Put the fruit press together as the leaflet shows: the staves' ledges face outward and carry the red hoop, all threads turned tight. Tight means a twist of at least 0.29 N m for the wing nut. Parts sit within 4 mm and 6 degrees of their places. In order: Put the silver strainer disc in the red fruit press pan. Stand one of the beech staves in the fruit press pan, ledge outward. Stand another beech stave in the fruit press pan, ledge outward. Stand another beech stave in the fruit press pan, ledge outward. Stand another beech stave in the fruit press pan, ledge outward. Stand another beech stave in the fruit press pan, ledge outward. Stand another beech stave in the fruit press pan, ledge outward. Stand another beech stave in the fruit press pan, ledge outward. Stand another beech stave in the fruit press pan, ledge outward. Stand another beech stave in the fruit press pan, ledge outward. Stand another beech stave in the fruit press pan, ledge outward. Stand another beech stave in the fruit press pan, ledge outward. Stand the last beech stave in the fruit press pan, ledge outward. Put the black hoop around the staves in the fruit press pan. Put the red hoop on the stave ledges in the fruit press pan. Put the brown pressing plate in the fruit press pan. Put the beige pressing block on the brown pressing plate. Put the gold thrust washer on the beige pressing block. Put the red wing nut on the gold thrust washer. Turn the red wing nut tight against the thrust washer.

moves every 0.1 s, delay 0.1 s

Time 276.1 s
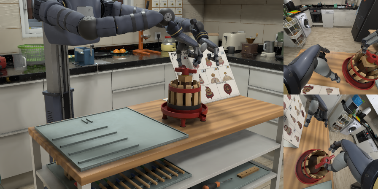C516 R549561592500600500599500516051t515514625i524580625m506580626r490540566l479539560e448523575 L577566624471582451414500551071t515512623i515397625m506456574r490460566l479461559e528521729

R496504500500493500500
R497508500500496500500
R498512500
R499512500
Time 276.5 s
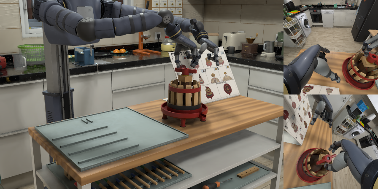C516 R547563591500600500597500526051t515514625i524580625m506580626r490540566l479539560e446525575 L577566624471582451414500551071t515512623i515397625m506456574r490460566l479461559e528521729

R500508500
R500503500
R500501500
hold
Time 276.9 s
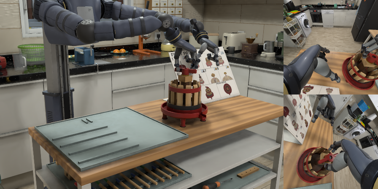C516 R547566591500600500596500526051t515514625i524580625m506580626r490540566l479539560e446526575 L577566624471582451414500551071t515512623i515397625m506456574r490460566l479461559e528521729

hold
R500500501500507500500
R501500501500515500500e499496497
R501499500500518500500
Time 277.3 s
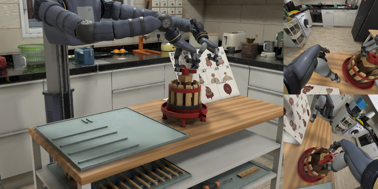C516 R547567592500600500598500519051t515514625i524580625m506580626r490540566l479539560e446527575 L577566624471582451414500551071t515512623i515397625m506456574r490460566l479461559e528521729

R500499499500518500500
R500500500500518500500
R500500501500518500500
R501500501500519500500
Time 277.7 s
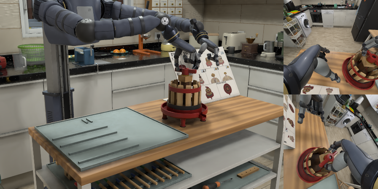C516 R548566591500600500600500492051t514514625i524580625m506580626r490540566l479539560e445525574 L577566624471582451414500551071t515512623i515397625m506456574r490460566l479461559e528521729

R501500501500519500500t502501499m500499499
R500500501500518500500
R500500501500518500500
R501500500500518500500
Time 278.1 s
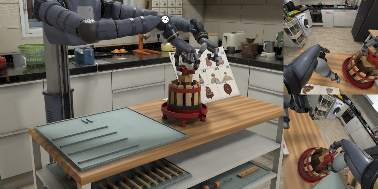C516 R548566591500600500593500464051t514514624i524580625m506580625r490540566l479539560e447526576 L577566624471582451414500551071t515512623i515397625m506456574r490460566l479461559e528521729

R501500500500518500500t502500500
R500500500500518501500t502501501
R500500500500518501500t503501501e510495510
R501500500500518500500
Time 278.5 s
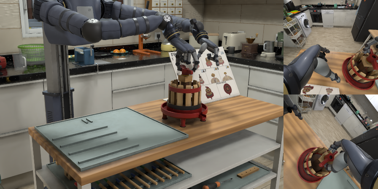C516 R548567591500600501580500440051t515514624i524580625m506580625r490540566l479539560e450526580 L577566624471582451414500551071t515512623i515397625m506456574r490460566l479461559e528521729

R501499500499519500500
R500500500499519500500m500500501
R501500500500518500500
R501500500500518500500
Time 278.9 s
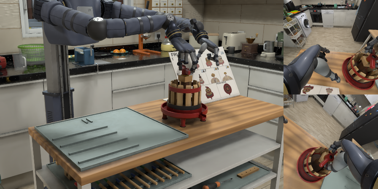C516 R548567591500600500561500420051t515514625i524580625m506580625r490540566l479539560e455524585 L577566624471582451414500551071t515512623i515397625m506456574r490460566l479461559e528521729

R500500500500518500500m500499500
R500500500500518501500
R500501500500519501500t505501500
R500501500500519500500m499497500e512489519
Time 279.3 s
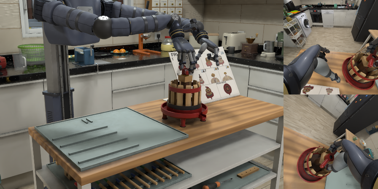C516 R548566591500600500537500407052t512514624i524580625m508581626r490540566l479539560e460523592 L577566624471582451414500551071t515512623i515397625m506456574r490460566l479461559e528521729

R500501500500519500500t508502500m498497499
R500501499500519500500m497496499e514485524
R499500499500519500500t511502500
R499500499500513500500t514502500m497495499
